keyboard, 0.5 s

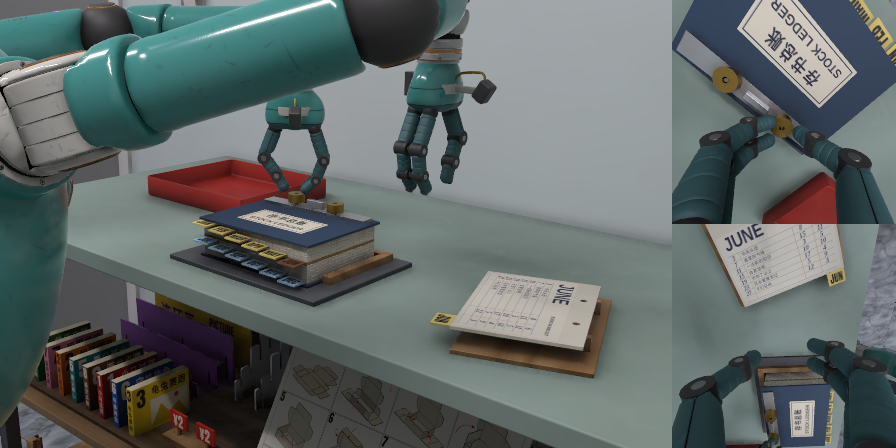R 129 237 1053, 0 100 0, -64 0 -77, 50, tips 0 -34 146, 12 33 147, -12 33 147. L -61 298 1264, -1 100 1, -100 -1 1, 18, tips 0 18 145, 12 -17 146, -12 -17 146. Base. Camera 406, 0 28 96, 100 -1 0

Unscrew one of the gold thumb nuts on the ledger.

R> x1 L> f12 s1 q30 x18 thumb 0 -6 -2 index 0 4 -1 middle 0 4 -1
